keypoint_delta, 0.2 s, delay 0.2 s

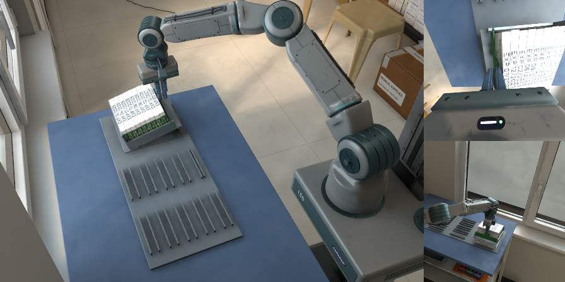R -157 851 1034, 3 100 2, -92 4 -38, 5. Base. Camera 976, 0 71 70, 100 0 0

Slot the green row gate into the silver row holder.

R496468497504499502496499499
